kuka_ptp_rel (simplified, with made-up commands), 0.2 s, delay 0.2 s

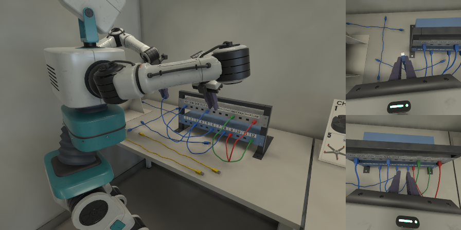R joints 106 49 -103 113 -107 69 -119, 545 -185 229, 50 7 -86, 14 -99 0, 20. L joints 116 20 -107 115 -97 87 -63, 464 95 238, 45 22 -87, 42 -91 -1, 13. Torso joints 341. Base. Camera -152 -754 530, 58 73 -36, 78 -62 0

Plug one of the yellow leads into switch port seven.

R: PTP_REL {A1 -1.13, A2 6.88, A3 -1.37, A4 4.14, A5 -4.23, A6 2.22, A7 4.85}
R: GRIP(22.3)
L: PTP_REL {A1 -3.30, A2 -8.08, A3 0.04, A4 -10.51, A5 -1.13, A6 -2.02, A7 -4.68}
L: GRIP(0.2)
